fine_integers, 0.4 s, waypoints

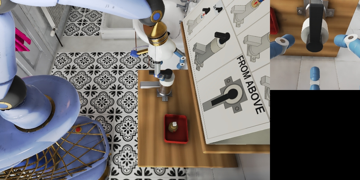R 587 -83 967, 27 -13 -96, 77 63 13, 70, tips 0 -44 147, 37 21 147, -37 21 146. Camera 335 -405 1486, 18 47 -86, 92 -39 -3
58715,-8317,96716,12372,25572,43,7008,0,-4416,14682,3695,2111,14671,-3678,2111,14635

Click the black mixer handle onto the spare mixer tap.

50914,-4855,101589,10762,22255,194,7987,0,-4807,14628,4123,2438,14624,-4179,2353,14588
